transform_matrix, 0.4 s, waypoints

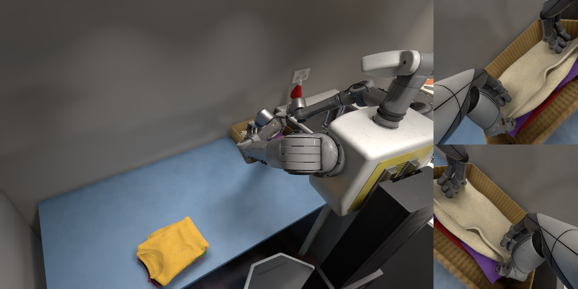R 747 -241 92, -12 -3 -99, 95 29 -13, 32, tips 15 26 135, 25 75 136, 6 75 135, -11 75 131. L 718 -55 93, -13 -1 -99, -99 4 13, 32, tips 15 -27 134, 25 -75 136, 6 -75 135, -11 -75 131. Base. Camera -293 676 1081, 68 -32 -66, -38 -92 5
right matrix: -0.294 0.948 -0.122 0.747 0.956 0.292 -0.034 -0.241 0.004 -0.126 -0.992 0.092; gripper: 0.032; thumb: 0.015 0.026 0.135; index: 0.025 0.075 0.136; middle: 0.006 0.075 0.135; ring: -0.011 0.075 0.131
left matrix: -0.036 -0.991 -0.129 0.718 -0.999 0.037 -0.006 -0.055 0.010 0.129 -0.992 0.093; gripper: 0.032; thumb: 0.015 -0.027 0.134; index: 0.025 -0.075 0.136; middle: 0.006 -0.075 0.135; ring: -0.011 -0.075 0.131
base: 0.000 0.000 0.000

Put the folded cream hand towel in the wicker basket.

right matrix: -0.291 0.936 -0.199 0.723 0.957 0.285 -0.060 -0.247 0.001 -0.208 -0.978 0.102; gripper: 0.035; thumb: 0.015 0.025 0.134; index: 0.025 0.077 0.136; middle: 0.007 0.076 0.136; ring: -0.012 0.077 0.131
left matrix: -0.025 -0.979 -0.204 0.696 -1.000 0.025 0.002 -0.056 0.003 0.204 -0.979 0.103; gripper: 0.036; thumb: 0.014 -0.024 0.134; index: 0.025 -0.076 0.135; middle: 0.006 -0.077 0.136; ring: -0.011 -0.077 0.131
base: 0.000 -0.001 -0.001
